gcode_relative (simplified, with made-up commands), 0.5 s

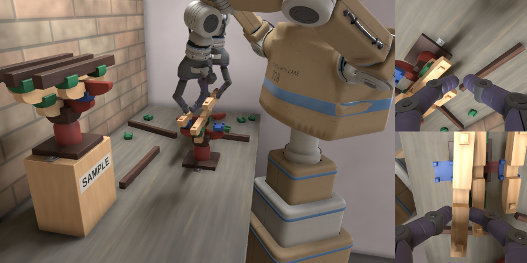R 333 -55 230, 0 0 -100, 81 -58 0, 12, tips 0 -15 145, 0 13 146. L 453 88 237, 6 -25 -97, 97 24 0, 4, tips 0 10 146, 0 -10 147. Base. Camera 673 848 487, -28 -88 -37, -95 30 1

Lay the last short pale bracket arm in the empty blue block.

T1 G91 G1 X-13.2 Y24.1 Z-35.3 A0.1 B-0.1 C3.5 S0.5
T2 G91 G1 X0.2 Y0.7 Z-0.2 A0.0 B0.0 C0.0 S3.9
